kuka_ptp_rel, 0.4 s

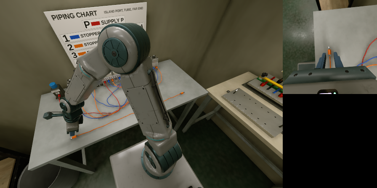R joints -9 23 39 124 10 21 -56, 354 364 70, -1 42 -91, 100 2 0, 25. Torso joints 480. Base. Head -24 49. Camera -5 118 638, 60 -27 -76, -41 -91 0

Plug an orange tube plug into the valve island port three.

PTP_REL {A1 -2.37, A2 1.89, A3 -1.40, A4 0.13, A5 -1.21, A6 -2.31, A7 1.16}
